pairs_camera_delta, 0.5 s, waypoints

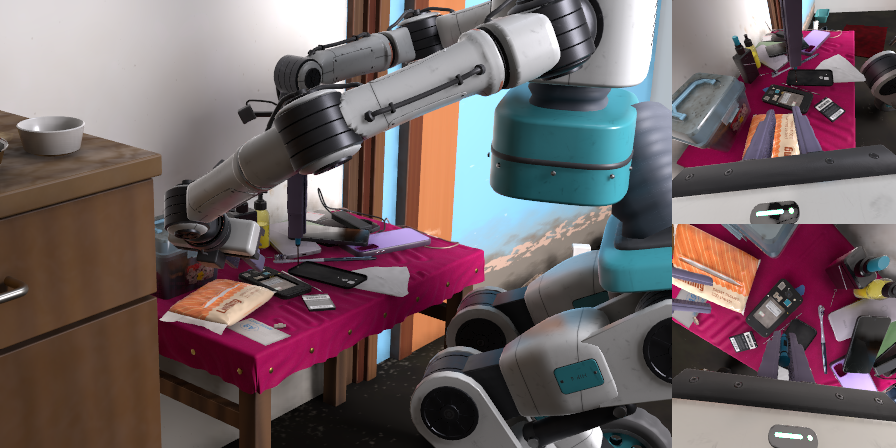R -65 7 1874, -2 95 32, 18 -31 93, 13. L -141 58 1763, 24 29 93, 95 12 -28, 30. Base. Camera 706, 2 -95 -32

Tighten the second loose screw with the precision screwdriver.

R: position x=-25 y=+7 z=+5 rotation rx=+0.0 ry=+0.0 rz=+0.6 grip=-13 | L: position x=+0 y=+0 z=+0
